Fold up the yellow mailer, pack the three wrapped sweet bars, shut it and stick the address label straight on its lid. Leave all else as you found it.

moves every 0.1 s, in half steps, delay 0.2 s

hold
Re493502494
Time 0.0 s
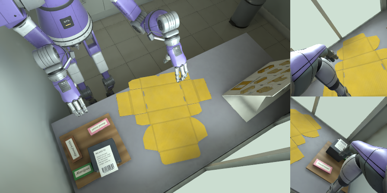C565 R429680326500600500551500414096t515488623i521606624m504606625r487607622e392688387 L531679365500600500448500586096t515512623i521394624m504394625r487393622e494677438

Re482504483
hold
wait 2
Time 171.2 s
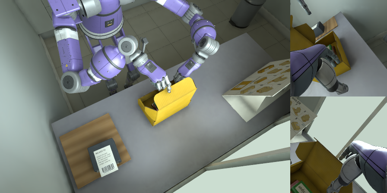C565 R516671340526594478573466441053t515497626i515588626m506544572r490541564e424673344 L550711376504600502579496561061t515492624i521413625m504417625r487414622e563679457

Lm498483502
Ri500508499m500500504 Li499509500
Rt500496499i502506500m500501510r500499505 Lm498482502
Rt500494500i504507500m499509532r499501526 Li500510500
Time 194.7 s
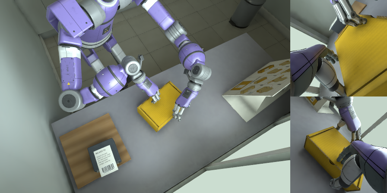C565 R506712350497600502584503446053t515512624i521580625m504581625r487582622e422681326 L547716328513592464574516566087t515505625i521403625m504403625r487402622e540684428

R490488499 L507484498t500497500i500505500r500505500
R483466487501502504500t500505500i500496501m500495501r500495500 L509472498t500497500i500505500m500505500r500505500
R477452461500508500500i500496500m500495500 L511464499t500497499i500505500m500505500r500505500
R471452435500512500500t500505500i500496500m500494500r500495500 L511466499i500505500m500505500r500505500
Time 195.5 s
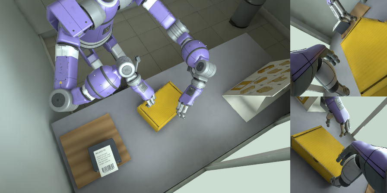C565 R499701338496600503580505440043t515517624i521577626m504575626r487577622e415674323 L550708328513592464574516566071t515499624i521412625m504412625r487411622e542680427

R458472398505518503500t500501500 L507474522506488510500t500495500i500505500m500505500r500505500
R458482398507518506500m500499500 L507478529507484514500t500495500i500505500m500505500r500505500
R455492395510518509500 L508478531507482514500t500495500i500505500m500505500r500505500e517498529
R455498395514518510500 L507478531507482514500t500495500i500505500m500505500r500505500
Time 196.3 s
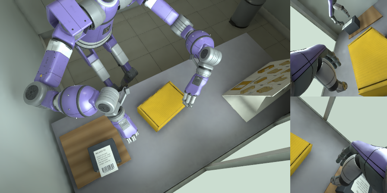C565 R481692296490598516561519423040t515519625i521574625m504574626r487575622e399661321 L553697337506596472558520579046t515486624i521425625m504425625r488424622e548678435

R451500392513520512500 L506476533507482514500t500496500i500505500m500505500r500505500
R453502395513520512500 L506478533509482515500t500496500i500505500m500505500r500505500
R456502400513518512500 L507480531507484514500t500495500i500505500m500505500r500505500
R461502411512514511500 L506482526505486514500t500495500i500505500m500505500r500505500
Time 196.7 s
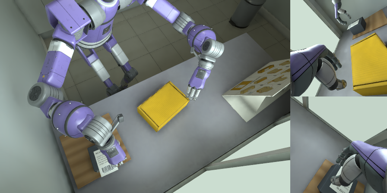C565 R470692274486595529548532419040t515519625i521574625m504574626r487575622e405660320 L554692344499597477545521587034t515481624i521431625m504431625r488430622e550678440

R475502446506508508500 L504488517504492509500t500495500i500505500m500505500r500505500
R491500479 Lt500495500i500505500m500505500r500505500
Lt500495500i500505500m500505500r500505500
Lt500495500i500506500m500505500r500505500
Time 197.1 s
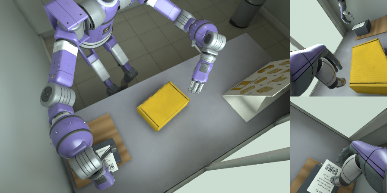C565 R462693258483590540538543418040t515519625i521574625m504574626r487575622e419655317 L555689349492598480535521591022t515475624i521438626m504438625r488437622e552678444

Lt500495500i500506500m500505500r500505500
Lt500495500i500506500m500505500r500505500
Lt500495500i500505500m500505500r500506500
Lt500495500m500504500
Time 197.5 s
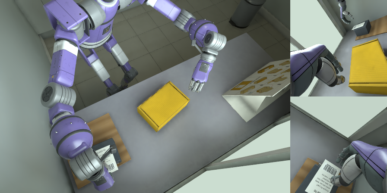C565 R462693258483591539537542418040t515519625i521574625m504574626r487575622e419655317 L555689350492598481535521591010t515469624i521444626m504444625r488443622e552678444

Lt500495500
R500518498 Lt500495500
R501542496 Lt500495500
R501558494 Lt500497500i500501500
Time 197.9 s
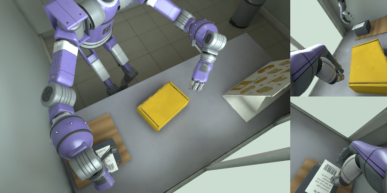C565 R462693258483591539537542417040t515519625i521574625m504574626r487575622e419655317 L555689349492598481535521591000t515463624i521449626m504449625r488449622e552678443

R503560495 Lt500494498i500504498m500502499
R502556499e498516501 Lt501490496i500507497m500503498
R500552502 Lt502484494i499510496m500505498
R494534509500502500500 Lt501494498i499505499m500501500
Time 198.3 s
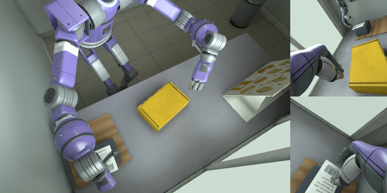C565 R462703257482591539537543418040t515519625i521574625m504574626r487575622e419659318 L555689349492598481535521591000t515460625i521449626m504450625r488449622e552678443

R491516518 Lt500498499i499503499
R490502522 Li500503499
R490498522t500501500m500498500r500499500
R493498513i500501501m500499500r500497500
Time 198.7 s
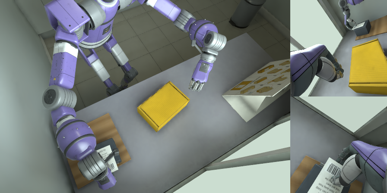C565 R462710258482590539537543417040t515519625i521574625m504574626r487575622e416662319 L555689349492598481535521591000t515459624i521449626m504451625r488449622e552678443

R497498503t500506499i500498500m500498499r500494500
R501498496t500503500m500496500r500497500
R503498495t500504500i500495500m500495500r500496500
R503498495t500503500i500496500m500496500r500496500
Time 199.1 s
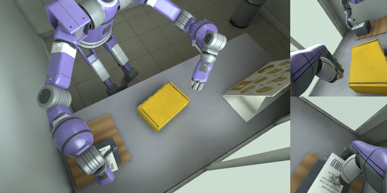C565 R460710261483591539537542417037t515521624i521574625m504572625r487571622e411663319 L555689349492598481535521591000t515459624i521449626m504451625r488449622e552678443

R503498497t500504500i500495500m500495500r500495500
R503496497t500504500i500495500m500495500r500495500
R501496494t500504500i500496500m500495500r500496500
R501498494t500504500i500496500m500495500r500496500
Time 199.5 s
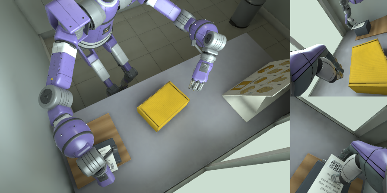C565 R461710260483590539537543417027t515526624i521569625m504567625r487566622e413662319 L555689349492598481535521591000t515459624i521449626m504451625r488449622e552678443

R501500494t500504500i500495500m500495500r500496500
R501498494t500504500m500495500r500495500
Rt499504500i500495500m500496500r500496500
R503498497t499504500i500495500m500495500r500495500
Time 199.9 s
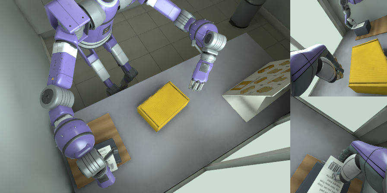C565 R461709259483590539537543417016t516531624i521563625m504560625r487561622e415662319 L555689349492598481535521591000t515459624i521449626m504451625r488449622e552678444

R503498495t500504500i500495500m500495500r500495500
Rt500504500i500495500m500495500r500495500
Rt500505500i500495500m500496500r500496500
Rt500500499i500495500
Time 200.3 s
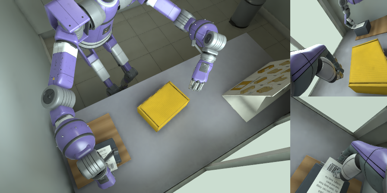C565 R461709258483590539537543417005t515535624i521557625m504554626r487555622e416661319 L555689349492598481535521591000t515459624i521449626m504451625r488449622e552678443

Rt501505498i499498499m501498499r500496500
Rt501511496i499495497m501498498
Rt502516495i499494497m501497498
Ri500495498m500496498
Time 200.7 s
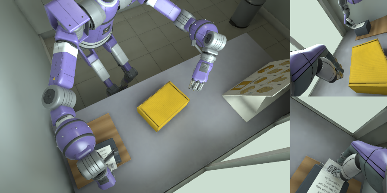C565 R462708258483591539537543417001t515536624i521553626m504551626r487550622e417661319 L555689349492598481535521591000t515459624i521449626m504451625r488449622e552678443

hold
hold
R500492500
R498482501
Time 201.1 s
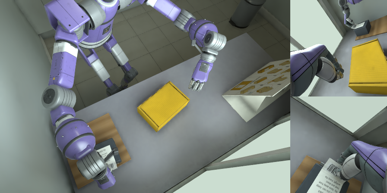C565 R462708258483590539537543417000t515538624i521552624m504551625r487548622e417661319 L555689350492598481535521591000t515459624i521449626m504451625r488449622e552678443

R497472503m500495498r500499500
R497468505
R495458511
R494448515
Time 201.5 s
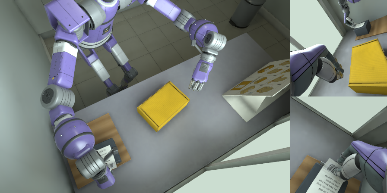C565 R461705259482590539537543417000t515540624i521552624m504551625r487548622e416660318 L555689350492598481535521591000t515459624i521449626m504451625r488449622e552678444

R491442518t501511496i499494498
R491440520
R491440520
R491440520
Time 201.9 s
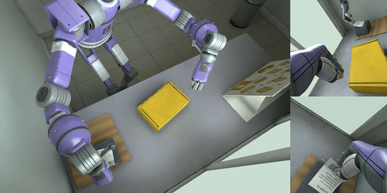C565 R460695262483591539537542417000t515540623i521552625m503550625r487547622e412658318 L555689349492598481535521591000t515459624i521449626m504451625r488449622e552678443

R491440520
R491444518
R495466511
hold
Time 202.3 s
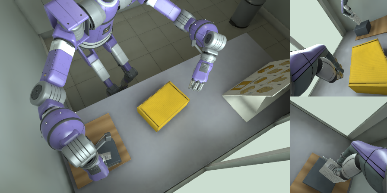C565 R458683266483591538537542417000t515540623i520552625m503550625r487547622e409654318 L555689349492598481535521591000t515459624i521449626m504451625r488449622e552678443

hold
hold
R511500513500484500500
R524500527500466500500t500511496m501495497
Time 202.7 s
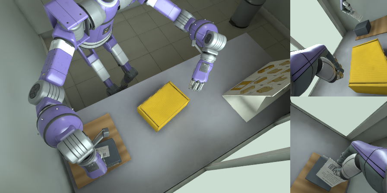C565 R457678267483591539537542417000t515540623i520552625m503550625r487547622e409653318 L555689349492598481535521591000t515459624i521449626m504451625r488449622e552678443

R529502532502460500500e502500500
R529502532502460500500
R527500532502460500500
R527500532502460500500
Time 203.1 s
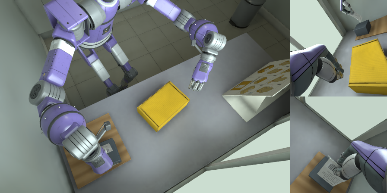C565 R461679271476590535551543426000t515540623i520552625m504550625r487547622e409653318 L555689349492598481535521591000t515459624i521449626m504451625r488449622e552678443

R529500532500458500500
R529502532500460502500
R527502532501460502500
R527502532501460502500
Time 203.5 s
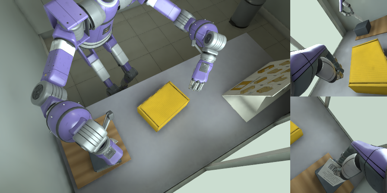C565 R466679278466590527570543444000t515540623i520552625m504549625r487547622e411654318 L555689349492598481535521591000t515459624i521449626m504451625r488449622e552678443

R527500532502460500500
R528500534501460502500
R528500534501460504500t499511496m500496498e517490498
R526502534501460504500e513484497
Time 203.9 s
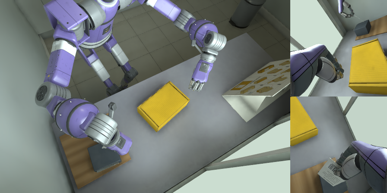C565 R472679284458589516583545466000t515540623i520552625m504549625r487547622e415655318 L555689349492598481535521591000t515459624i521449626m504451625r488449622e552678443

R525502531501460502500
R527502532501460502500e519492499
R527500532501460502500e519488499
R526500534501460504500e521488499
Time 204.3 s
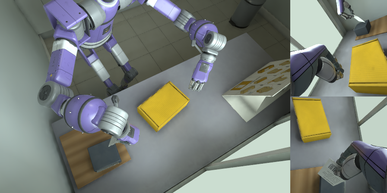C565 R477679290453588504588547492000t515540623i520552625m503550625r487547622e418653317 L555689350492598481535521591000t515459624i521449626m504451625r488449622e552678443

R524502533499460504500e521492499
R524500533499460504500e516488500
R524500533499460504500e523488500
R524500533497460505500e520488501
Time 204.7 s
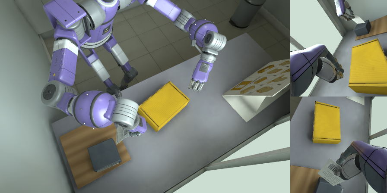C565 R483679296451587490585550517000t515540623i520552625m503550625r487547622e422651317 L555689349492598481535521591000t515459624i521449626m504451625r488449622e552678443

R526502534497460505500e520484501
R524502533497460505500e522486502
R524502533497460505500e524490502
R524500533497460505500e524482502
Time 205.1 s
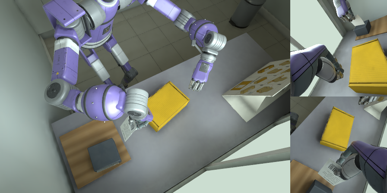C565 R488679303454585474575553540000t515540623i520552625m503550625r487547622e426648317 L555689349492598481535521591000t515459624i521449626m504451625r488449622e552678443

R523502533497460505500e520488503
R522500535497460505500e522488504
R523502533497460503500e522484504
R523502533495462503500e522482504
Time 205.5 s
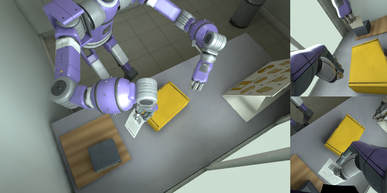C565 R493679309460582459558557558000t515540623i520552625m503550625r487547622e431645318 L555689349492598481535521591000t515459624i521449626m504451625r488449622e552678443

R523500533493462502500e519486505
R523502533491460502500 L500500500
R523502533493460502500
R521504532493460504500
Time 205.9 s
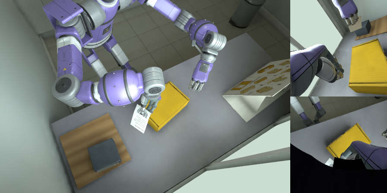C565 R498680315471579446539561569000t515540623i520552625m503550625r487547622e435642318 L555689349492598481535521591000t515459624i521449626m504451625r488449622e552678444

R521500530491460504500
R521502530491462502500
R521502530493462502500e515484504
R521502530493462502500t499511496i500493497m501497499e515474506 Le504502501
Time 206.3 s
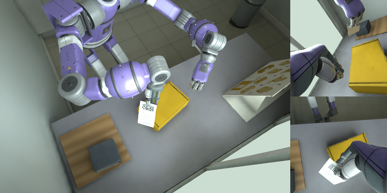C565 R504680321487575435516566573000t515540623i520552625m503550625r487547622e440642320 L555689349492598481535521591000t515459624i521449626m504451625r488449622e551677444

R519504530492460500500
R521506530491460496500
R519518530490462498500
R521516530491462496500
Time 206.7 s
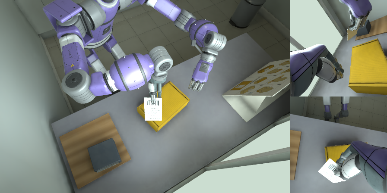C565 R509680327506571430495570571000t515540624i521552625m504550625r487547622e443638321 L555688349492598481535521591000t515459624i521449626m504451625r488449622e552677444

R519514530491460496500
R518514527491460496500
R520514528489460495500
R520516526491462496500i500495498m500495497
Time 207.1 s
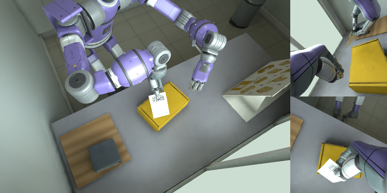C565 R514683334527566430478575562000t515540624i521551625m504550625r487547622e445640321 L555689349492598481535521591000t515459624i521449626m504451625r488449622e552678444

R520516526491464496500e504502501
R517520523493468496500
R512532516494478499500
R504546507496488499500
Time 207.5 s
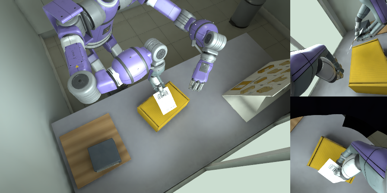C565 R519686339548560436465580549000t515540624i521552625m504550625r487547622e447642321 L555689349492598481535521591000t515459624i521449626m504451625r488449622e552678444

R501532502
hold
R500500500
hold
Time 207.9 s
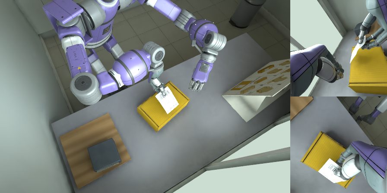C565 R521693342556557439461582542000t515540624i521552625m503550625r487547622e447645322 L555689349492598481535521591000t515459624i521449626m504451625r488449622e552678444

R500502500500500502500 L500502500
R502510500496498507500 L497510497496500501500
R504520501491494512500 L495518495493498502500
R501526502490494514500 L493522494491498504500
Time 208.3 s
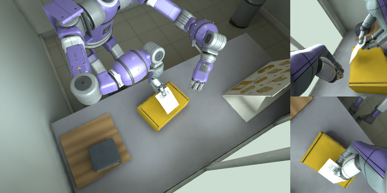C565 R521693342555557439461582542000t515540624i521552625m503550625r487547622e447645322 L555689349492598481535521591000t515459624i521449626m504451625r488449622e552678444

R499526504495496513500 L491520494491500504500
R494526509503498513500 L491522494491500502500
R489526512511498513500 L491522494491500502500
R489528510513500512500 L491522494491500504500
